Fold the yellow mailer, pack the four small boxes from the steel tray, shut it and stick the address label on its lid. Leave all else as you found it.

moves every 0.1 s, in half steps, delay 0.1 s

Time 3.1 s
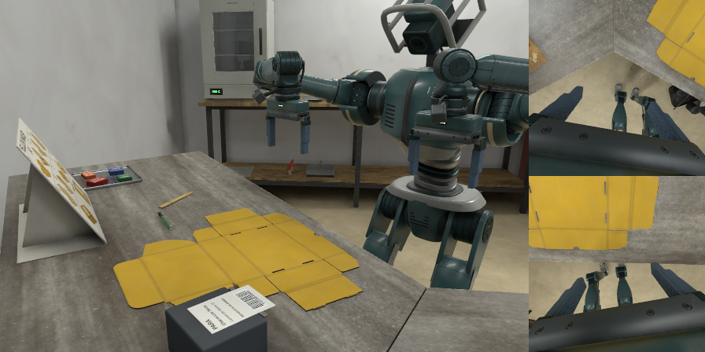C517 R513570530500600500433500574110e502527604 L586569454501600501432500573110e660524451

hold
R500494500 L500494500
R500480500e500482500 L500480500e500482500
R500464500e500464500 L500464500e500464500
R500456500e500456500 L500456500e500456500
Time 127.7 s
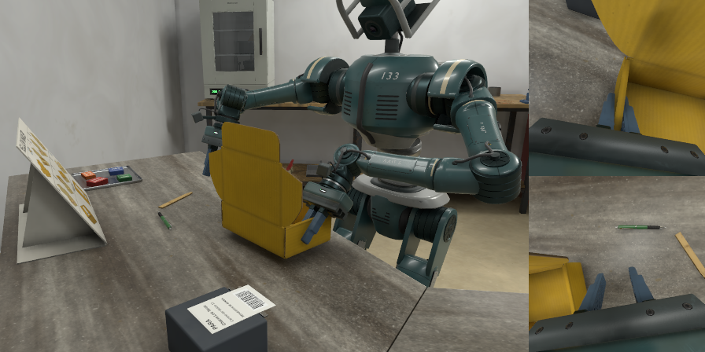C517 R461589528472593475433500575040e471551615 L518607467447570453434500575009e608564448

B501463528
B501463527
B500464527
B500464528
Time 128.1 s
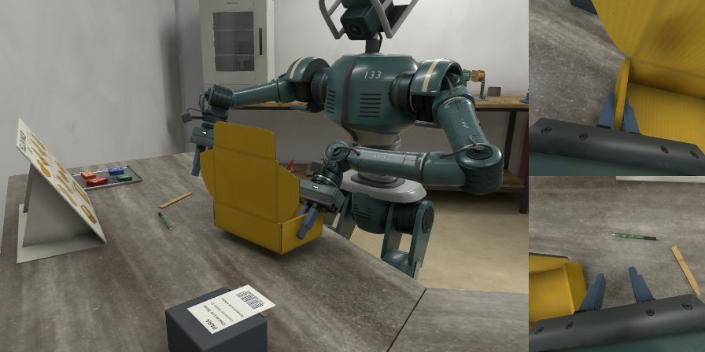C517 R454589528474593472427500569040e456551616 L516607473451571449428500569009e607564461

B501465526
B501467524
B500469523
B500472521
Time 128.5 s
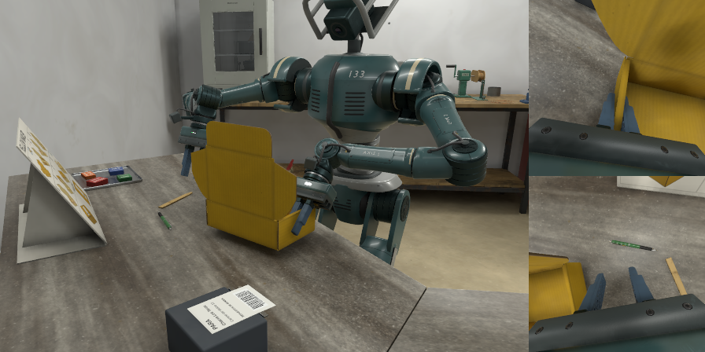C517 R447589529477593470422500563040e442551616 L513607478455571445422500563009e605564474

B500476518
B501480515
B500483513
B500487510
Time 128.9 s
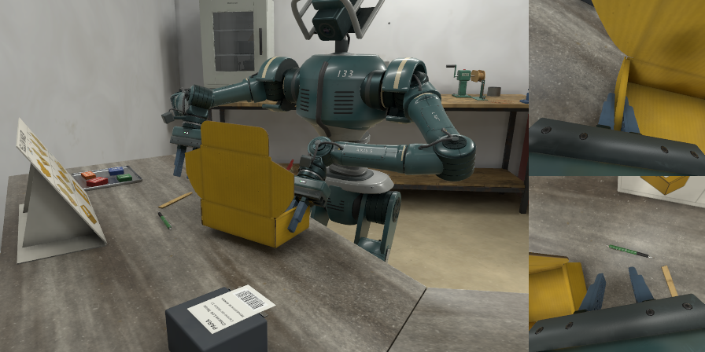C517 R443589528478593469419500558040e432551616 L511607482458571443419500559009e603564483

B500491507
hold
hold
hold
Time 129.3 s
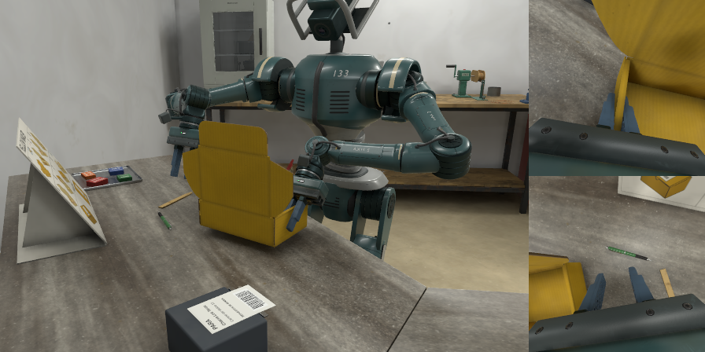C517 R441589528479593469418500557040e429551615 L511607483459571442418500557009e602564486

hold
hold
R472500535501510497503 L500512500
R446500569503520497507 L500524500
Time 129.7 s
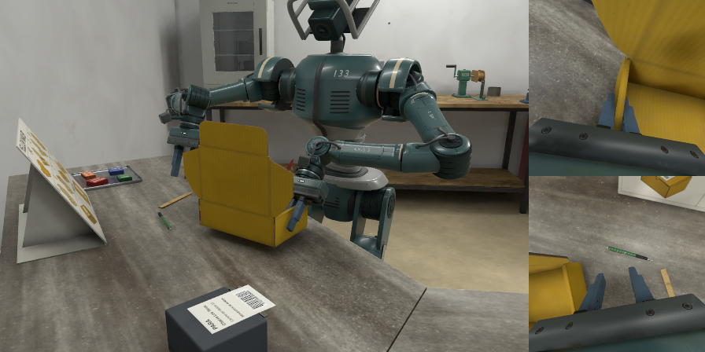C517 R441589529479593469418500558040e429551615 L511607483459570442418500557009e602564486

R435500583501524497500 L499528503
R435502583503524497504 L500526500500500500511
R436502580502522495500 L500516500
R438502580502522495503 L500508500502500499514
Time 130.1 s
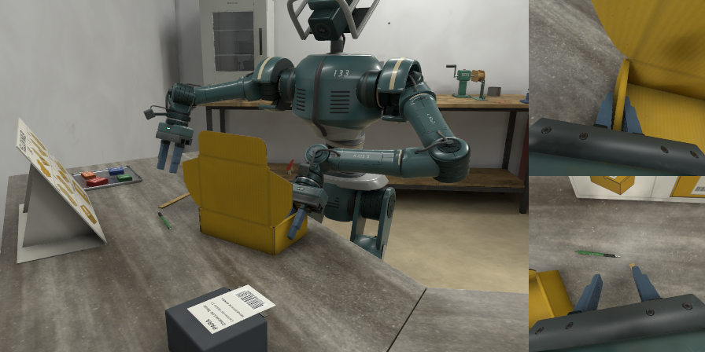C517 R427589547476594475430502571051e428548633 L511612483459571442418500557018e603567487

R436500580503524497500 L495494494503500497500
R435500579503524497504 L487476486505500496512
R435500579503524497500 L488464488506500495500
R434502581503524497503 L497458495508500494507
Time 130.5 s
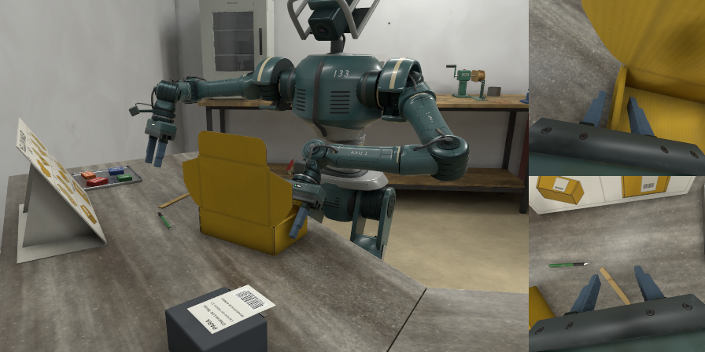C517 R412589565475595480444503583058e432543649 L509609481461574445418500557040e601565486

R436500580503522497500 L514450491513500490500e502460486
R438500580503522497504 L525440482520500486500
R438500580502524495500 L538446473522500485500
R434500581502524495503 L550456466520500486500
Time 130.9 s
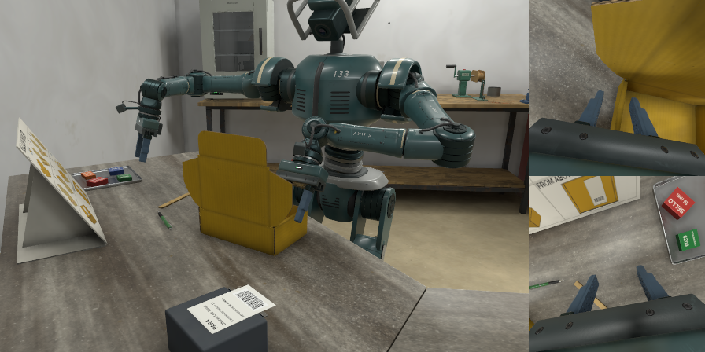C517 R398589583475596486459502591065e436538660 L513597478468583454418500557044e602557483

R434500581503524497500 L558470460516500488500
R436500580503524497504 L561476456513500490496
R436500580503524497500 L563480455513500490500
R438500580503522497504 L558480458513500490500
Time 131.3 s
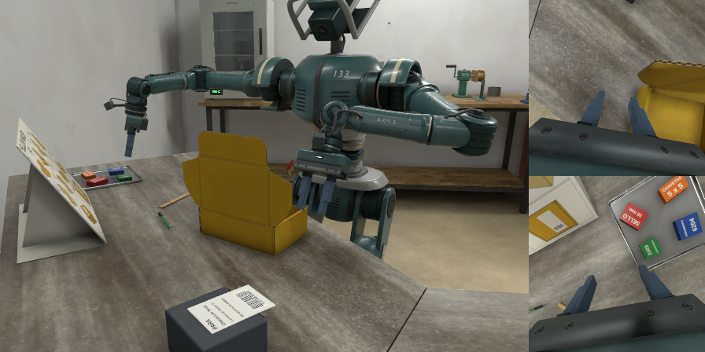C517 R384589601477597492477502597072e440534666 L525591469475590465418500558040e612551483

R437500582503524497500 L536488472508500494500
R434500581503524497503 L513496490
R434500581503524497500
R442502573503522497500
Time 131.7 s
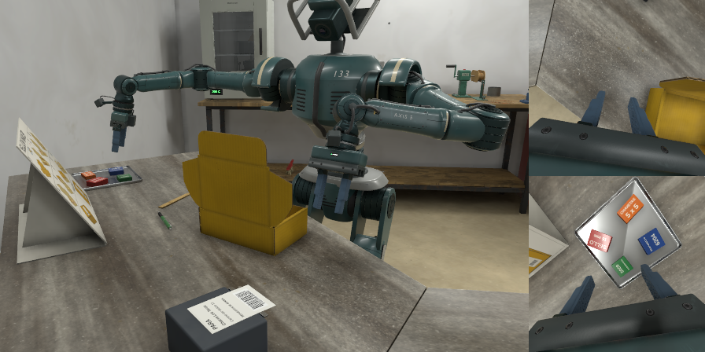C517 R370589619479598498494501600079e441534667 L532589465478593469418500558040e618548484

R464500545
R487500515501504502500
hold
R502500499
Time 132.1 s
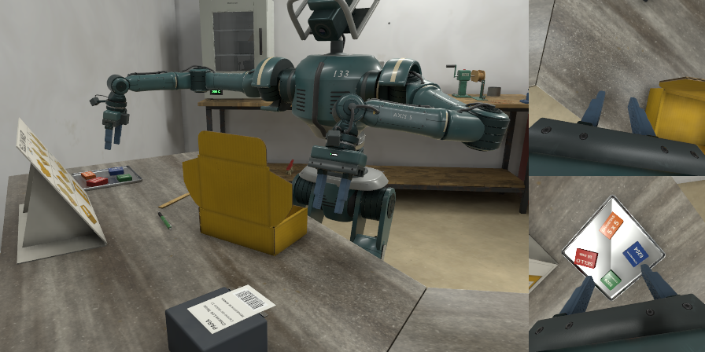C517 R363589627479598500503500600079e439535665 L532589465478593469418500558040e618548484

hold
hold
R499500498
hold
hold
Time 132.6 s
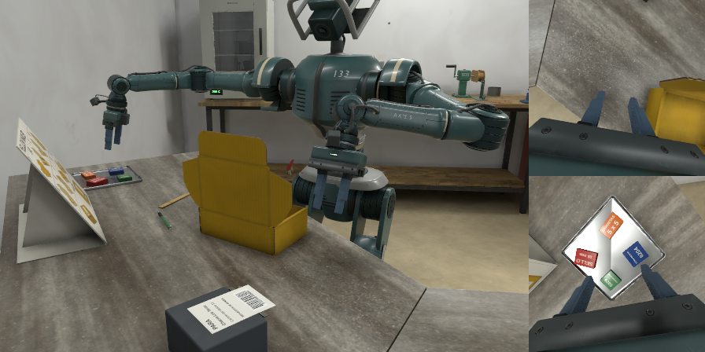C517 R363589627479598501503500600079e439535666 L532589465478593469418500557040e618548484

hold
R493520510500488504500
R487540519498476510497
R485546525496472511500 L500500500
R485546525496470511500
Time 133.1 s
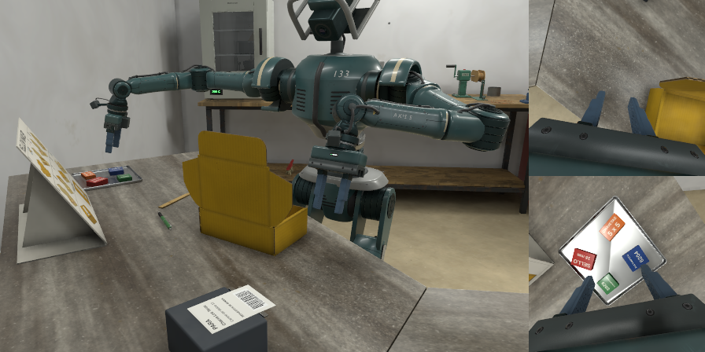C517 R362593629476597498494500600076e440534667 L532589465478593469418500558040e618548484

R483546525497472512500
R485546525497472512496
R485546525499472512500
R487544524498474510500
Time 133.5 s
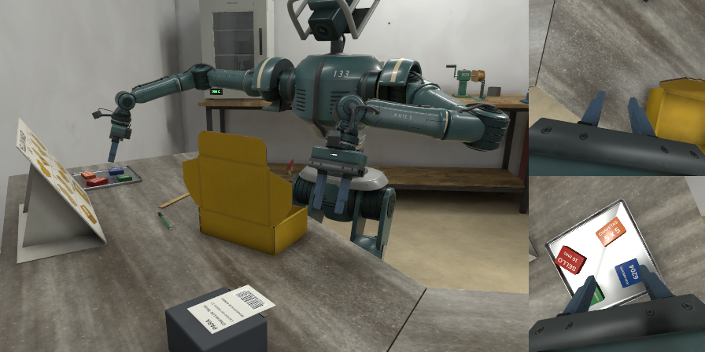C517 R358603635469594490471501596072e442532669 L532589465478593469418500558040e618548484

R493540514498484505500
R498534505
R500532500
R500532500
